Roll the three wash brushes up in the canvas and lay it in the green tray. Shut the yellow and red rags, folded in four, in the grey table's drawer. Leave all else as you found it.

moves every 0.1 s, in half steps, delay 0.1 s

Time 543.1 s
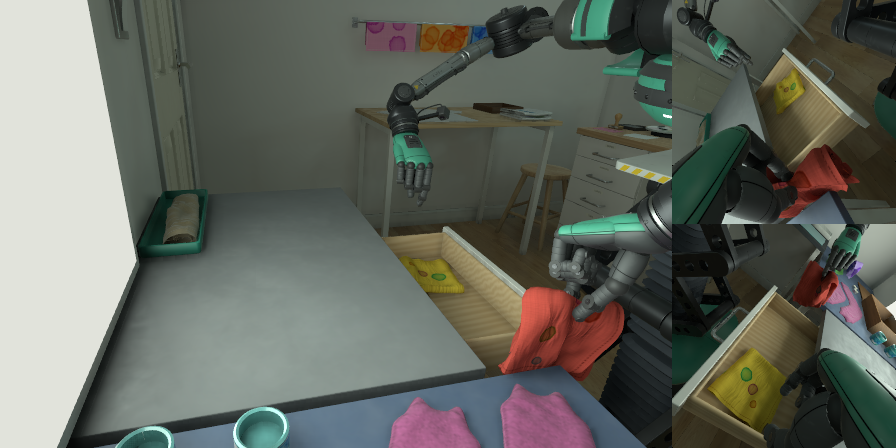C523 R547574466500600500523500403022t515522624i515573626m507544574r490540566l479539559e604488522 L574570355477597494523500403000t515462624i517447625m507455563r490457556l478458551e646506275

L497510521
L495510522
L495510522
L496510524
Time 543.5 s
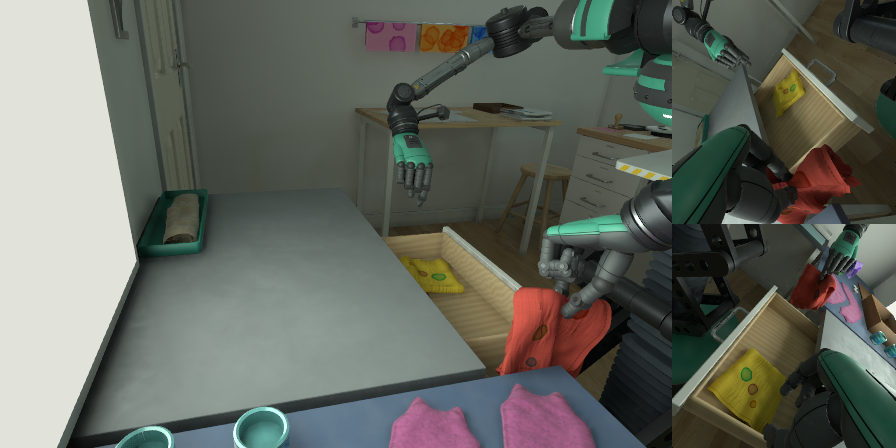C523 R547575466500600500523500403022t515522624i515573626m507544574r490540566l479539559e604488522 L573572359477597494523500403000t515462624i517447625m507455563r490457556l478458551e643510277

L496512524
L495512522502500499500
L494512521501500497500
L496512520
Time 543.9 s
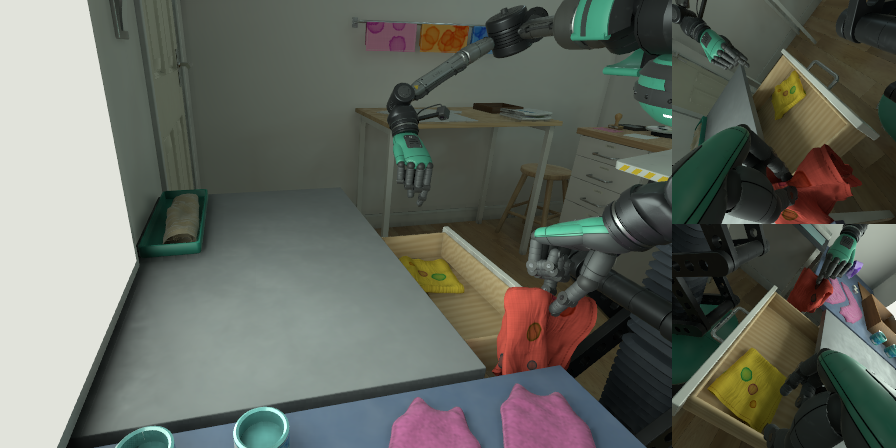C523 R547575466500600500523500403022t515522624i515573626m507544574r490540566l479539559e604488522 L572575364478597495523500403000t515462624i517447625m507455563r490457556l478458551e640514280

L496512520501500497500
L495512522
L495512522501500497500
L494510523e478512513
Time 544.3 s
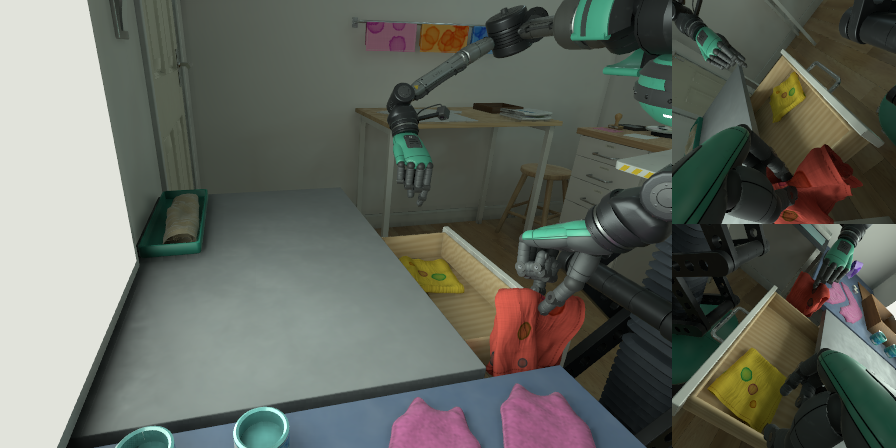C523 R547575466500600500523500403022t515522624i515573626m507544574r490540566l479539559e604488522 L571577368480598495523500403000t515462624i517447625m507455563r490457556l478458551e636518282

L494508523501500497500
L493506521
L494506523501500497500
L494504525
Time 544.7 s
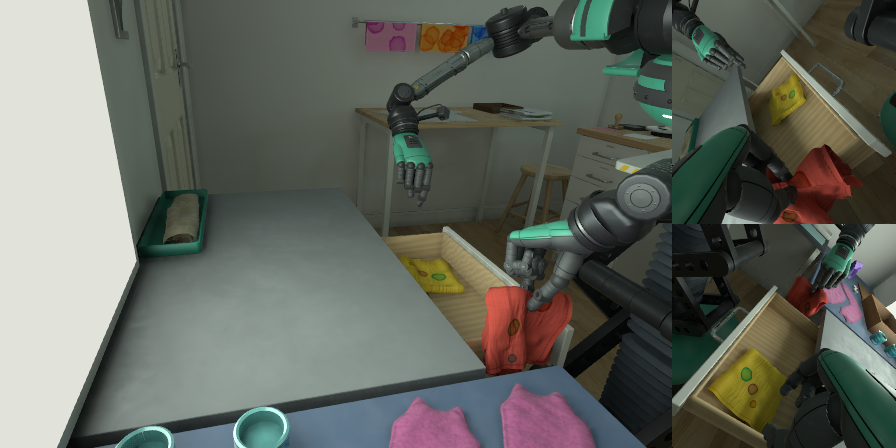C523 R546575466500600500523500403022t515522624i515573626m507544574r490540566l479539559e604488522 L570579373481598496523500403000t515462624i517447625m507455563r490457556l478458551e632521285

L493502526501500497500
L492502524
L492504524501500497500
L494506523
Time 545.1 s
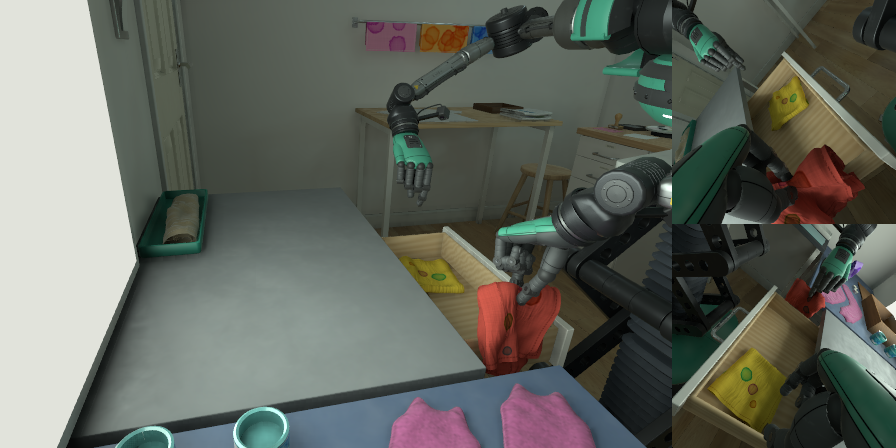C523 R547575466500600500523500403022t515522624i515573626m507544574r490540566l479539559e604488522 L568580379484599496523500403000t515462624i517447625m507455563r490457556l478458551e628524289

L494504523504500498500
L494504523504500500500
L494506523504500500500
L494506523504500500500
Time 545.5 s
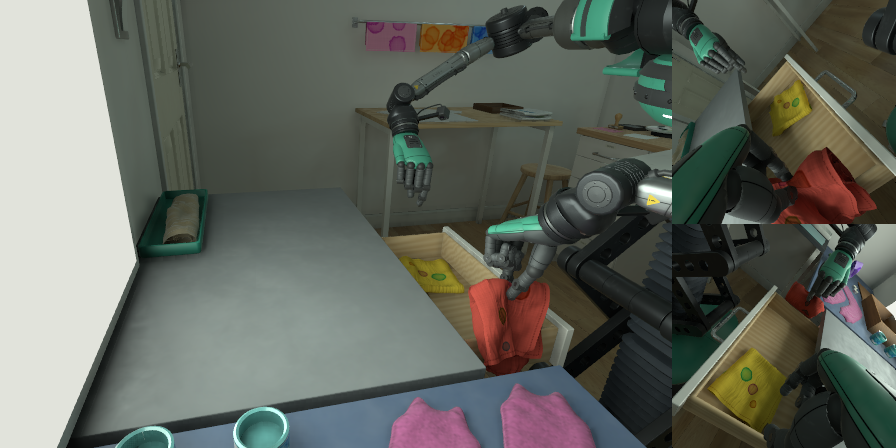C523 R547575466500600500523500403022t515522624i515573626m507544574r490540566l479539559e604488522 L567581383484599498523502403000t515462624i517447625m507455563r490457556l478458551e625526292

L494506523506500499500
L494506523
L494504523504500500500
L494504521504500500500
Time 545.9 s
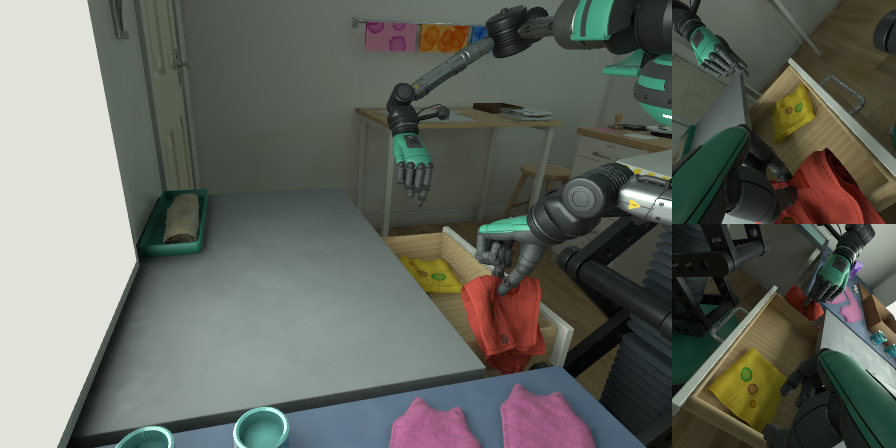C523 R547575466500600500523500403022t515522624i515573626m507544574r490540566l479539559e604488522 L565583388485599502523505403000t515462624i517447625m507455563r490457556l478458551e623529295

L496504515
L498502510502500499500
L498500505
L499500503
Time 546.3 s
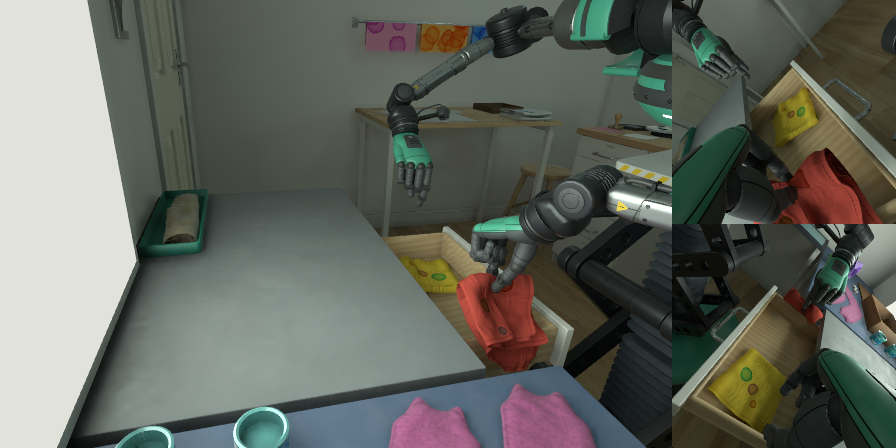C523 R547575466500600500523500403022t515522624i515573626m507544574r490540566l479539559e604488522 L565583391485599503523507403000t515462624i517447625m507455563r490457556l478458551e622530297

hold
hold
hold
L501500502
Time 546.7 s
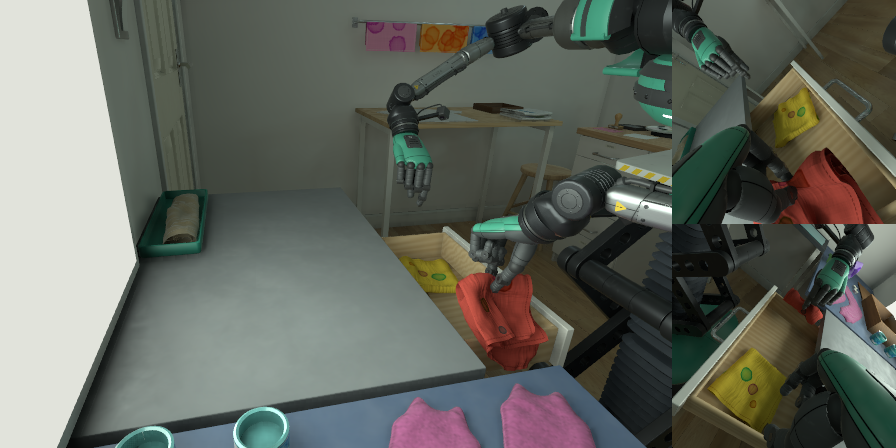C523 R547575466500600500523500403022t515522624i515573626m507544574r490540566l479539559e604488522 L565583391485599503523507403000t515462624i517447625m507455563r490457556l478458551e622530297

L500502504502500499500
L498506510
L496510515504502498500
L495512518
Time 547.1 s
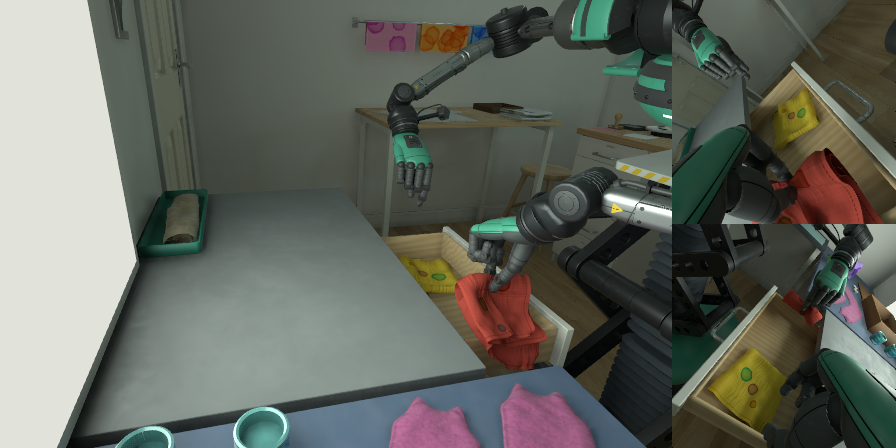C523 R547575466500600500523500403022t515522624i515573626m507544574r490540566l479539559e604488522 L564585393486599505523508403000t515462624i517447625m507455563r490457556l478458551e622531298

L495512518504500498500
L495512518
L495514518504500498500
L497514517504500498500
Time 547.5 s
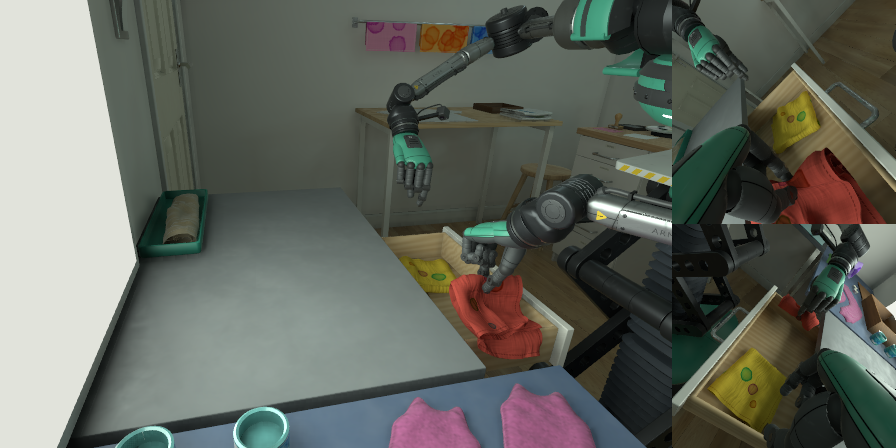C523 R547575466500600500523500403022t515522624i515573626m507544574r490540566l479539559e604488522 L563587397487599507523510403000t515462624i517447625m507455563r490457556l478458551e620533302

L496514515504500498500
L496514515
L496516515504500498500
L497516512
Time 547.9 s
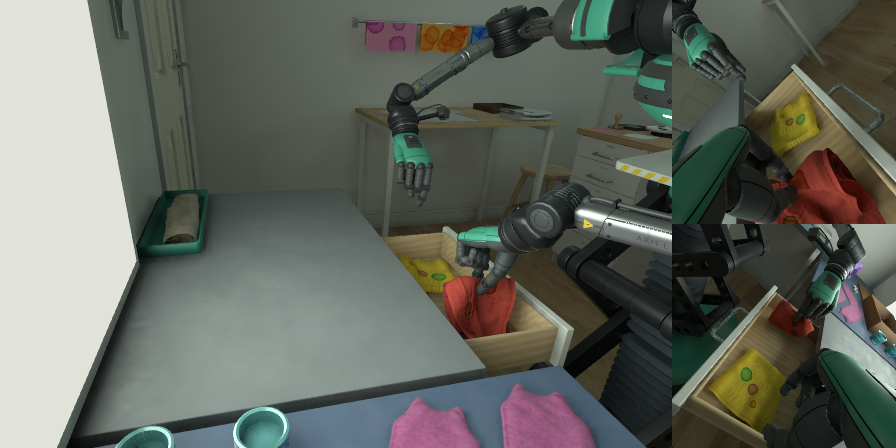C523 R547575466500600500523500403022t515522624i515573626m507544574r490540566l479539559e604488522 L563591400489599509523512403000t515462624i517447625m507455563r490457556l478458551e619535305

L497516512504500500500
L495518513
L497518512504500498500
L498518514504500498500
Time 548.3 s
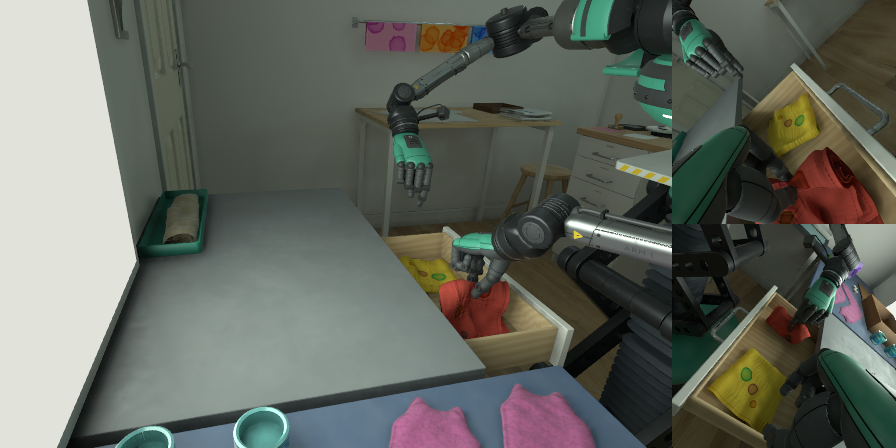C523 R547575466500600500523500403022t515522624i515573626m507544574r490540566l479539559e604488522 L562595403489599512523514404000t515462624i517447625m507455563r490457556l478458551e619536307

L498516514
L497518512502500499500
L495516513504502498500
L495518513504502498500
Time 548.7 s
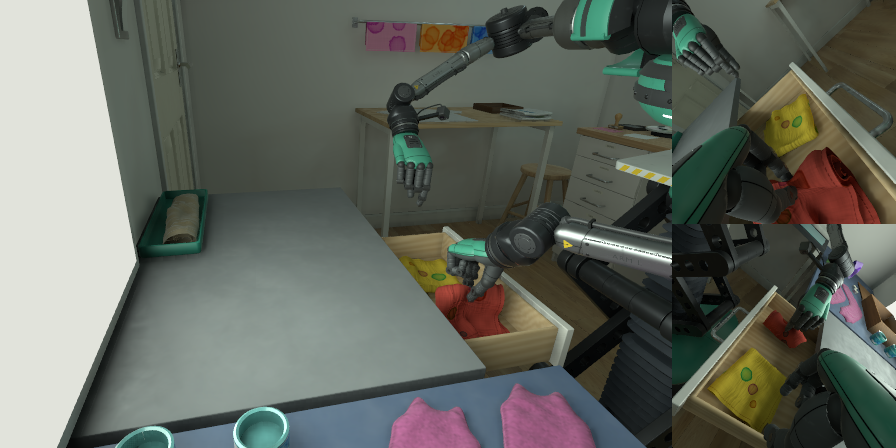C523 R547575466500600500523500403022t515522624i515573626m507544574r490540566l479539559e604488522 L561598406490599514523516404000t515462624i517447625m507455563r490457556l478458551e618538310

L495516513504500498500
L498516514504500498500
L497516512504500498500
L496516515504500498500
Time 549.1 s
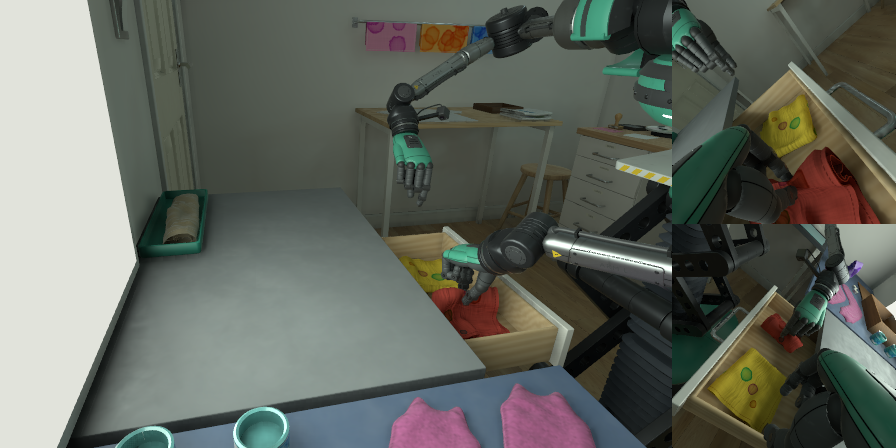C523 R547575466500600500523500403022t515522624i515573626m507544574r490540566l479539559e604488522 L560602409492598516523518404000t515462624i517447625m507455563r490457556l478458551e617539314

L497514517504500498500
L495512518504500498500
L495510518504500498500
L495508518504502498500
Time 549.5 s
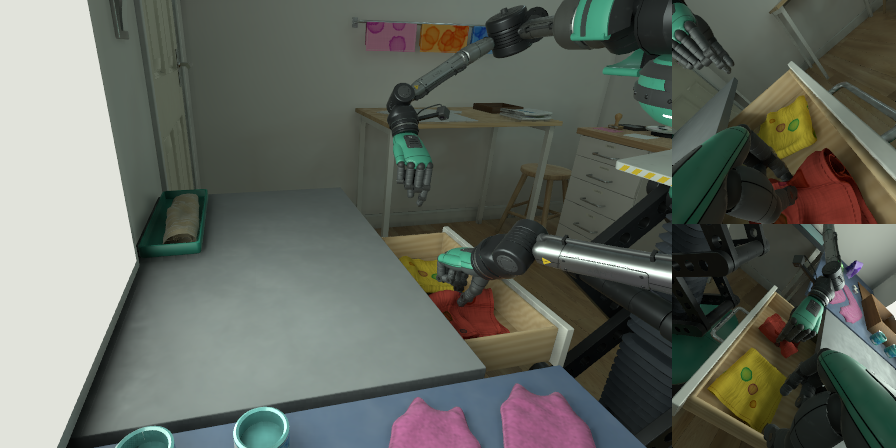C523 R547575466500600500523500403022t515522624i515573626m507544574r490540566l479539559e604488522 L560605413493598519523520405000t515462624i517447625m507455563r490457556l478458551e616541317

L495506518503502496500
L495504513
L498502510502500499500
hold
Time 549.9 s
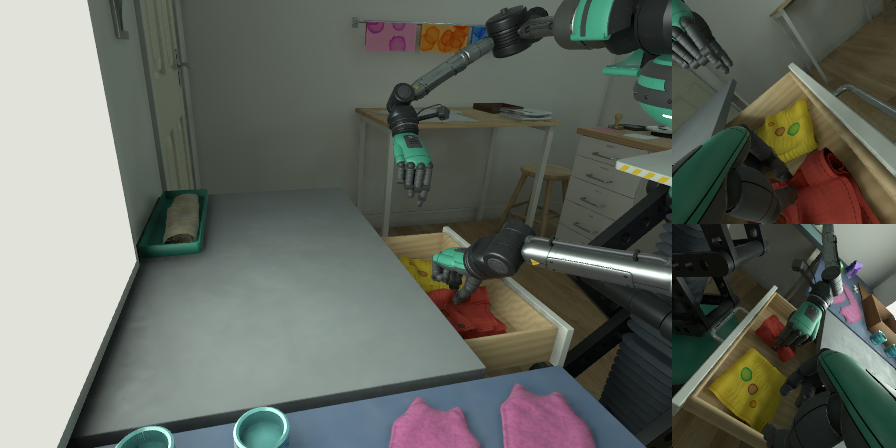C523 R546575466500600500523500403022t515522624i515573626m507544574r490540566l479539559e604488522 L559606416495598520522521405000t515462624i517447625m507455563r490457556l478458551e615541321

hold
hold
L499500498497500499500
L501500497495500498500
L501498497492500497500
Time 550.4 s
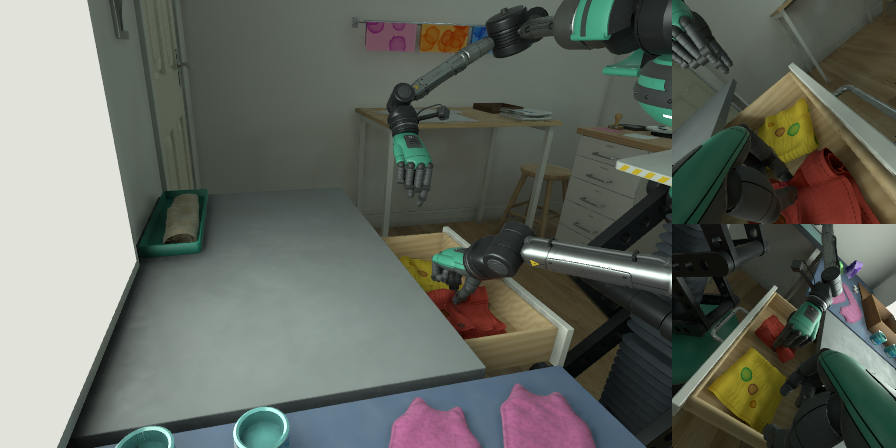C523 R547575466500600500523500403022t515522624i515573626m507544574r490540566l479539559e604488522 L559606416496598519522520405000t515462624i517447625m507455563r490457556l478458551e614541321

L502498495489500496500
L503500492488500497500e484488499
L503500492486500498500
L502500490485500496500
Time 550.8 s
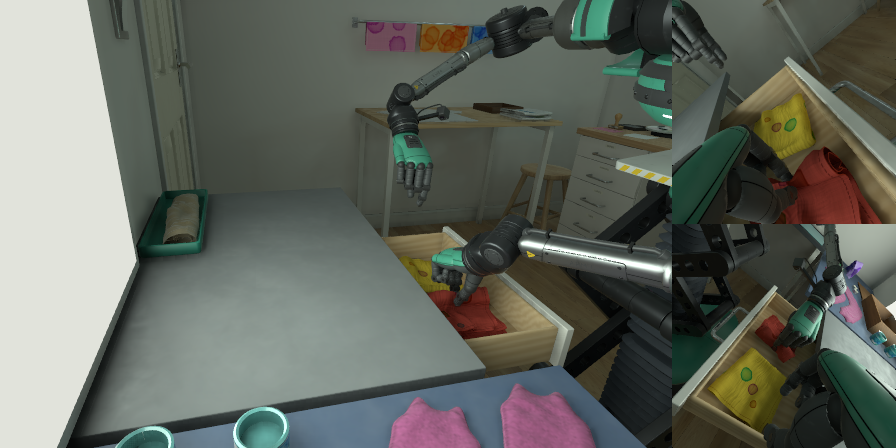C523 R547574466500600500523500403022t515522624i515573626m507544574r490540566l479539559e604488522 L559606414498599511523512403000t515462624i517447625m507455563r490457556l478458551e612539321

L501500493485500496500
L501500493485500496500
L501500493488500497500
L501500493490500498500
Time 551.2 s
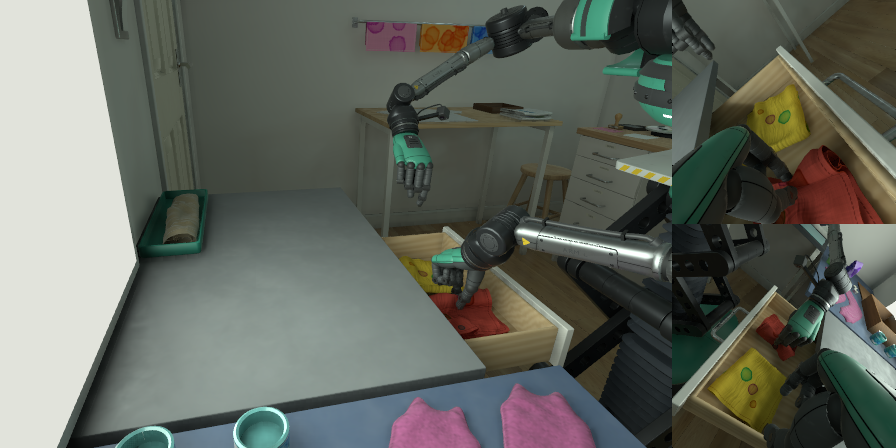C523 R547575466500600500523500403022t515522624i515573626m507544574r490540566l479539559e604488522 L560606412500600501523500403000t515462624i517447625m507455563r490457556l478458551e609538322

L503500496493500499500
hold
hold
hold
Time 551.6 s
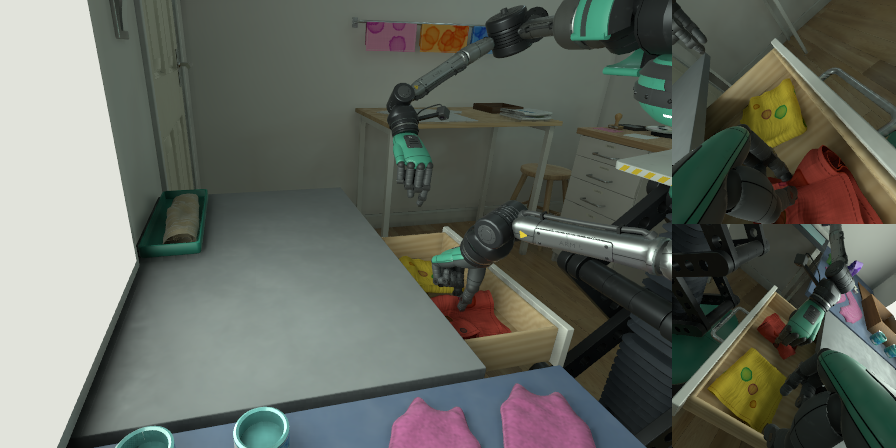C523 R547575466500600500523500403022t515522624i515573626m507544574r490540566l479539559e604488522 L560607411501600497523496403000t515462624i517447625m507455563r490457556l478458551e609537322

L499498498499500498500
L500498496
L502498495497500499500
L503500492493500499500
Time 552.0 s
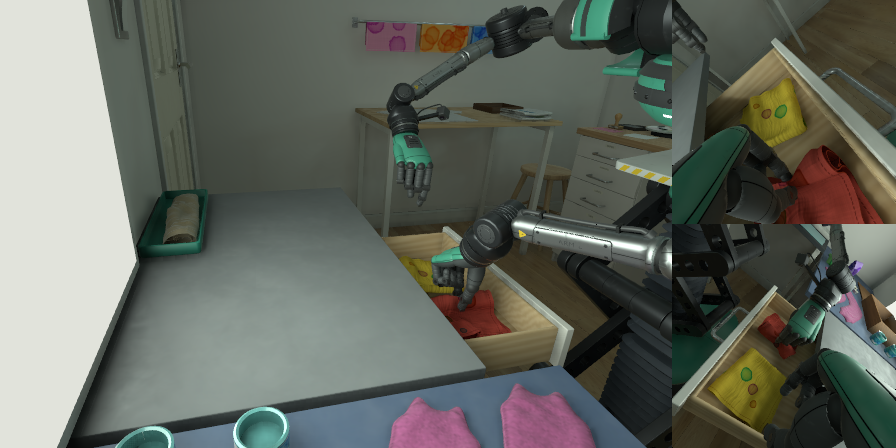C523 R546575466500600500523500403022t515522624i515573626m507544574r490540566l479539559e604488522 L560606411502600496523495403000t515462624i517447625m507455563r490457556l478458551e609537322

L502498490493500499500
L502496490493500499500
L504498489493500499500
L502498490493500499500
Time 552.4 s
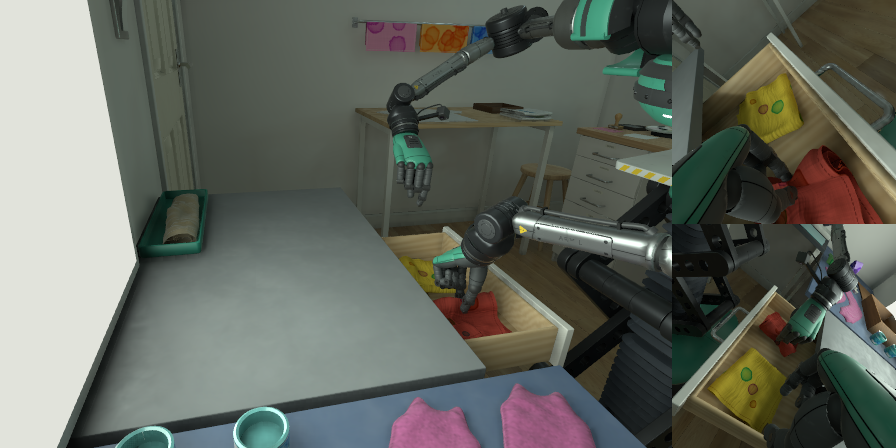C523 R546575466500600500523500403022t515522624i515573626m507544574r490540566l479539559e604488522 L561606408502600490523490403000t515462624i517447625m507455563r490457556l478458551e608536322

L502498490494500496500
L502498490494500496500
L502498490493500499500
L502498490493502499500
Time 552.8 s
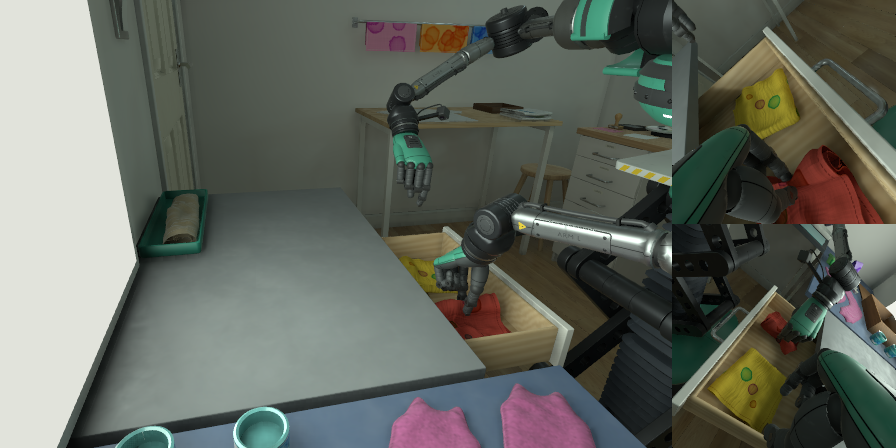C523 R546575466500600500523500403022t515522624i515573626m507544574r490540566l479539559e604488522 L561606406504599485523485404000t515462624i517447625m507455563r490457556l478458551e607536322

L504498494
L503498496497500499500
hold
hold
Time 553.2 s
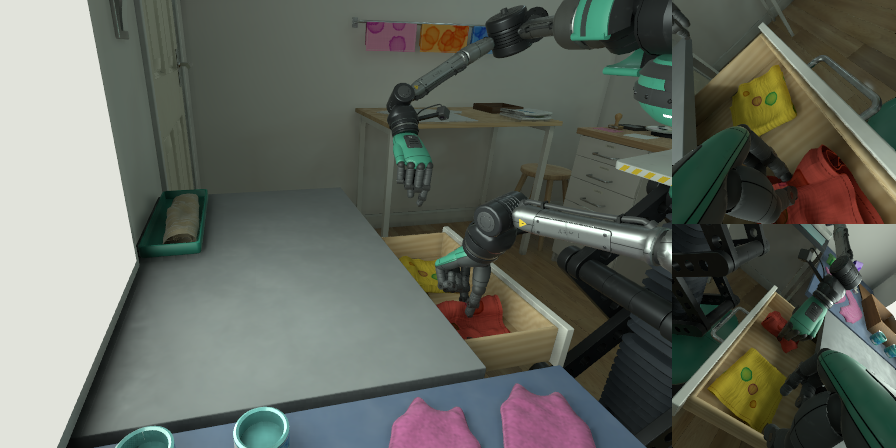C523 R547575466500600500523500403022t515522624i515573626m507544574r490540566l479539559e604488522 L561606405504598483523483404000t515462624i517447625m507455563r490457556l478458551e607535321

L500500500
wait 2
L502500499500502500500
L501500497498504501500
L500498496497508499500
L500498496497510499500
L502500495496512500500
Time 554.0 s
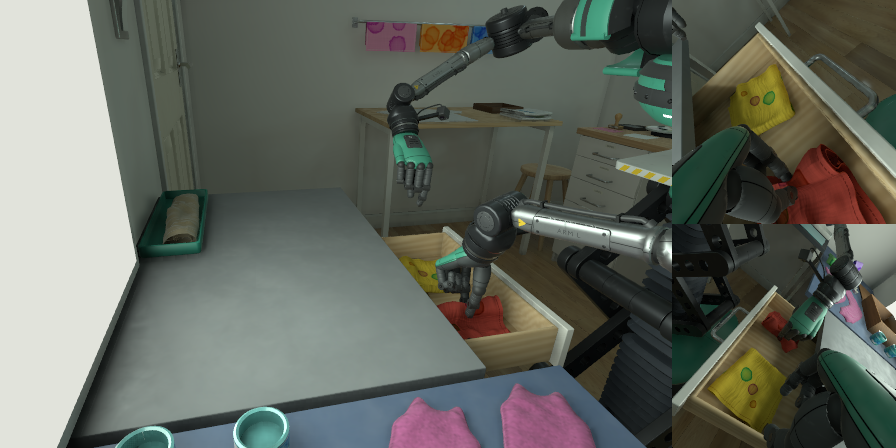C523 R547575466500600500523500403022t515522624i515573626m507544574r490540566l479539559e604488522 L561605404504598482519482404000t515462624i517447625m507455563r490457556l478458551e606534322

L505500496496512500500
L502500495496514500500
L502500495496514500500
L502500495495512498500
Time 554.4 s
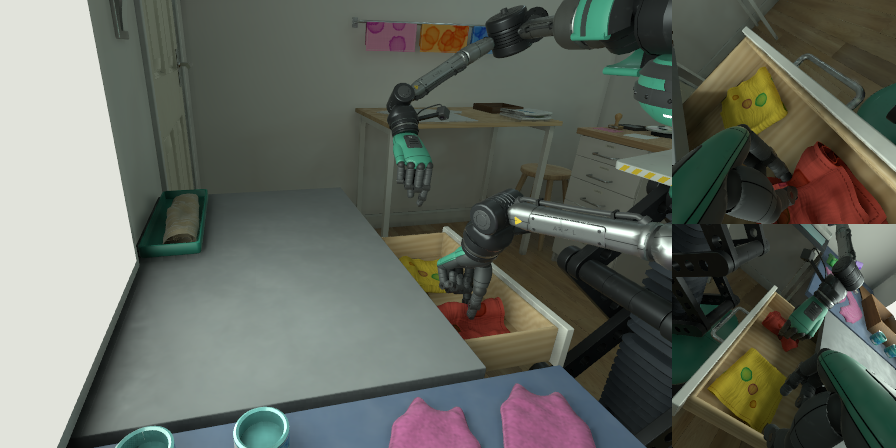C523 R547575466500600500523500403022t515522624i515573626m507544574r490540566l479539559e604488522 L562606403502598479510478403000t515462624i517447625m507455563r490457556l478458551e605533322

L502498495496512497500
L500500496497510499500
L501500497
hold
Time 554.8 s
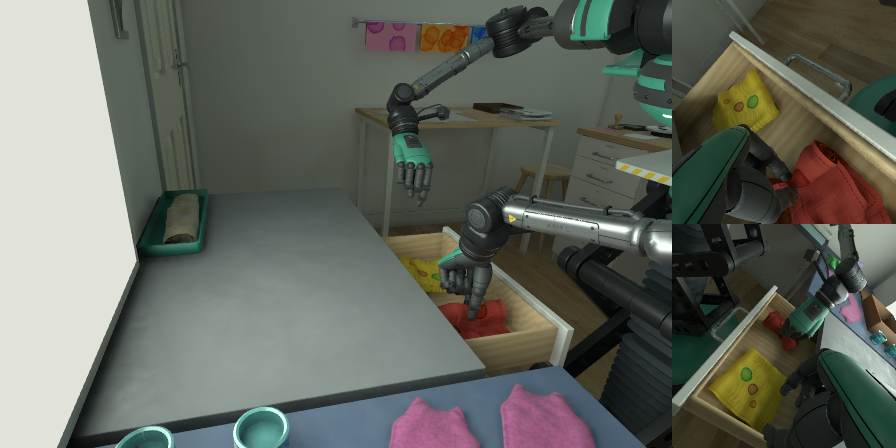C523 R546575466500600500523500403022t515522624i515573626m507544574r490540566l479539559e604488522 L562606402501597476502476403000t515462624i517447625m507455563r490457556l478458551e604533323

hold
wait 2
L501500502498498501500
L500502504498496501500
L499502507497494499500
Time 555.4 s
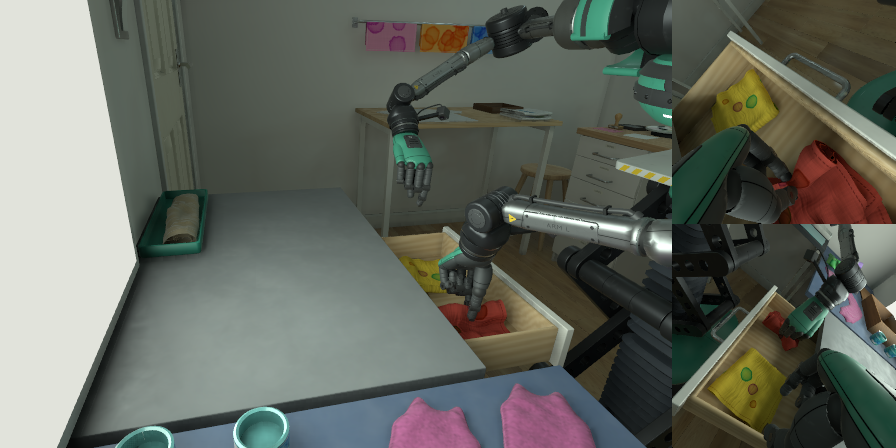C523 R547575466500600500523500403022t515522624i515573626m507544574r490540566l479539559e604488522 L562606402501597475503475403000t515462624i517447625m507455563r490457556l478458551e604533323

L499502507497492499500
L497500508497492499500
L499500507498492501500
L499500507498492501500
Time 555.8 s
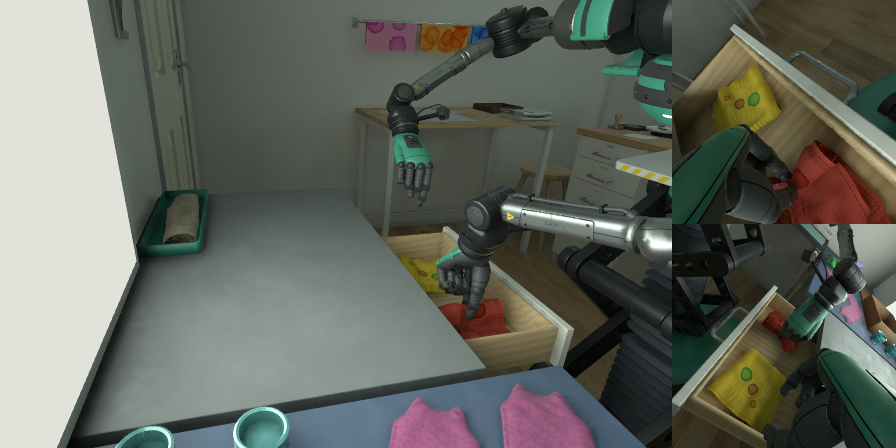C523 R546575466500600500523500403022t515522624i515573626m507544574r490540566l479539559e604488522 L562606404503596474508474404000t515462624i517447625m507455563r490457556l478458551e603533325

L500502504
L499502503497498499500
L499500503
L499498503500498500500
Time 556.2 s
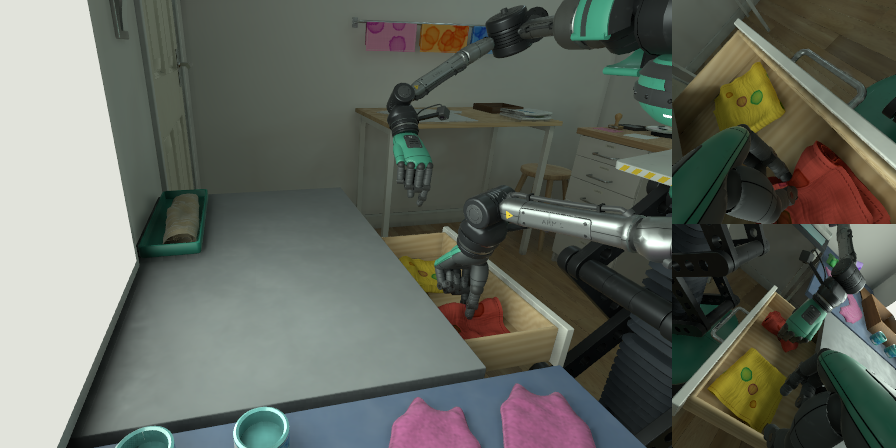C523 R547575466500600500523500403022t515522624i515573626m507544574r490540566l479539559e604488522 L561606405504596472511472405000t515462624i517447625m507455563r490457556l478458551e603533326

hold
hold
hold
Lt502482493i503517492m500500502r500501502l500501501
Lt501498498i500500498m500500504r500501503l501501503
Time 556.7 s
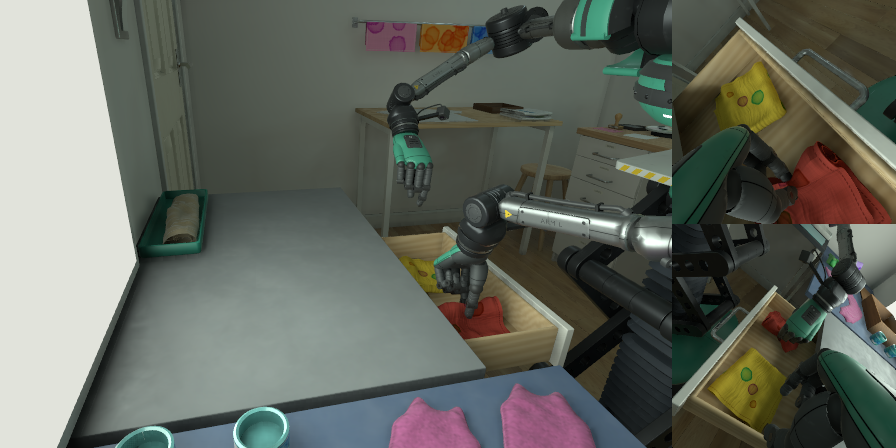C523 R547575466500600500523500403022t515522624i515573626m507544574r490540566l479539559e604488522 L561606405504596473512472405000t515462624i517447625m507455563r490457556l478458551e603533326

Lt500509500i498488500m500503508r500502508l501502507
Lt500511501i498487501m500501509r500501505l500501505
Lt500512501i498486501l500501503
Lt500505501i499495501r500500502l500500502
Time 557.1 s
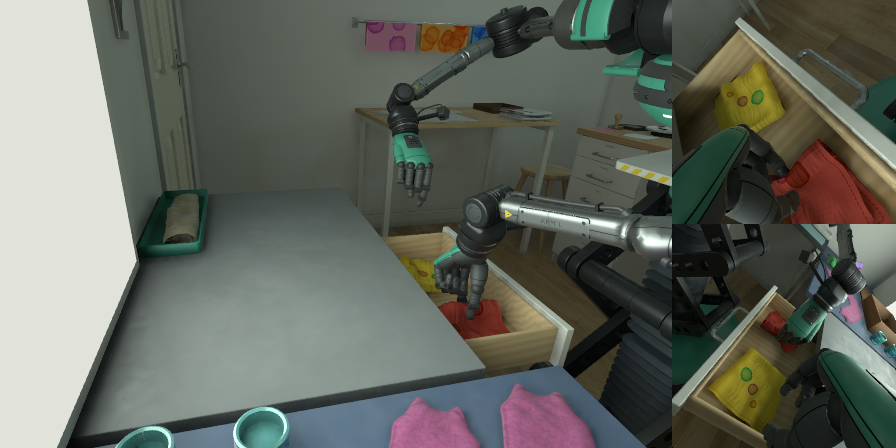C523 R547575466500600500523500403022t515522624i515573626m507544574r490540566l479539559e604488522 L561606405504596473512472405011t515472624i515434625m507457573r490459562l478460557e603533326

Li500499500m499500502
Lr500500502
Li500501500r500500502l500500502
Li500501500
Lr500501501
Lr500501501
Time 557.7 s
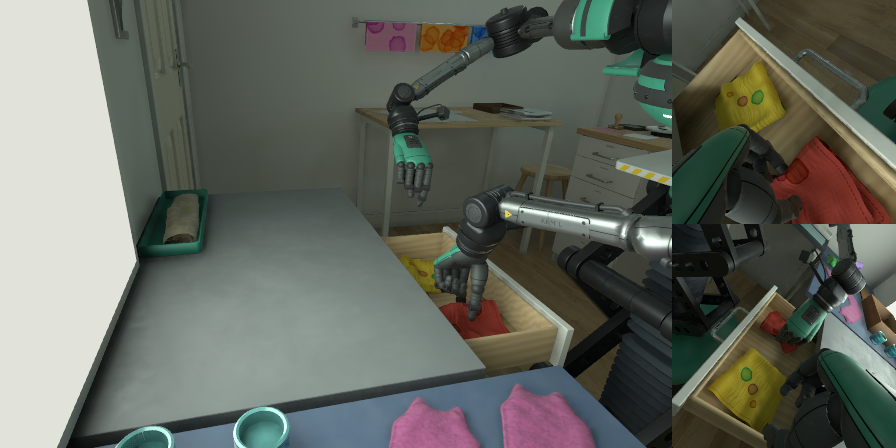C523 R547575466500600500523500403022t515522624i515573626m507544574r490540566l479539559e604488522 L561606405504596473512472405013t515473625i515433626m506457575r490460566l478461560e603533326

Lt500502500i500499500
L500494500
L499488503503500501500
L498478505504498500500
L497470508505498502500t501501500i500498500
L498464505507496501500t501503500i500497500
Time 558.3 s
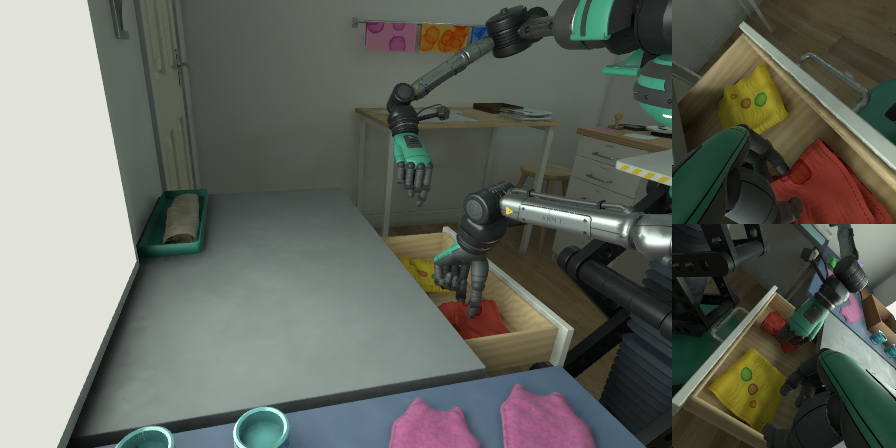C523 R546575466500600500523500403022t515522624i515573626m507544574r490540566l479539559e604488522 L561603406504597475513474404016t515475625i515432626m506457575r490460566l478461560e603533325

L497462499510494502500t500503500i500497500
L499462494512494501500t500502500
L500462491512494501500
L499462489512494501500e507490468
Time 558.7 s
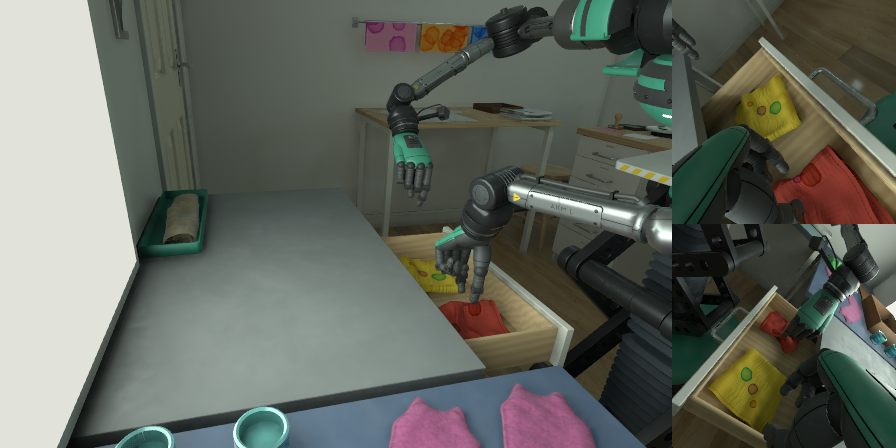C523 R547575466500600500523500403022t515522624i515573626m507544574r490540566l479539559e604488522 L561594406503598483517483403020t515478625i515429626m506457575r490460566l478461560e604532320

L498462487512494503500t500501500i500498500
L497464486510494502500t500503500i500497500
L498466483507494501500
L498468479507494501500
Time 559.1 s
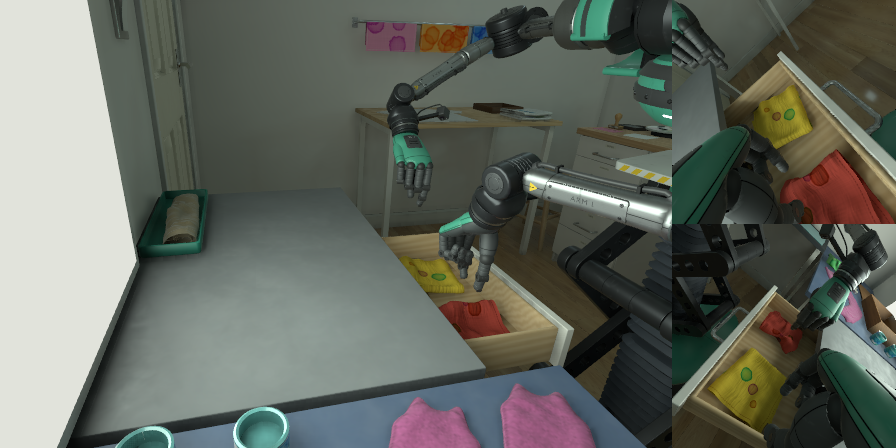C523 R547575466500600500523500403022t515522624i515573626m507544574r490540566l479539559e604488522 L560587403502600490522490403023t515480625i516427626m506457575r490460566l478461560e606530313

L498468477507494501500
L498468477505494502500
L498468477505494502500
L497468475505494502500
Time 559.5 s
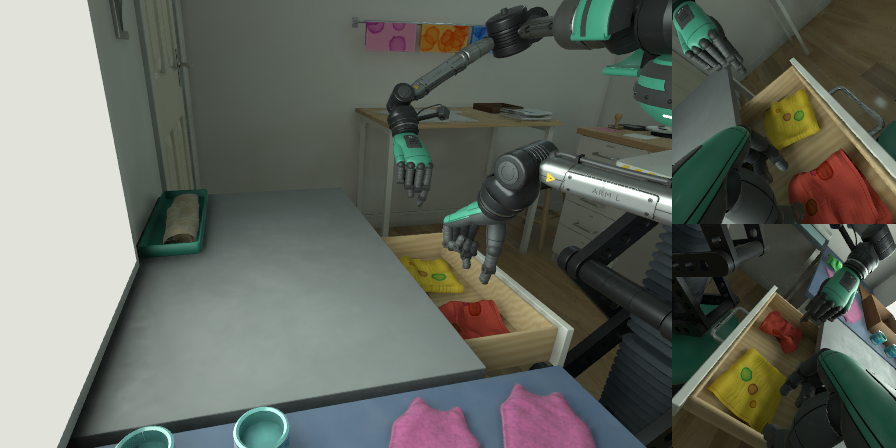C523 R546575466500600500523500403022t515522624i515573626m507544574r490540566l479539559e604488522 L560580398501600495526495404024t515480625i515426626m506457575r490460566l478461560e609528307

L497470475504494500500
L498470477504494500500
L498472479504496500500
L498478483504496500500
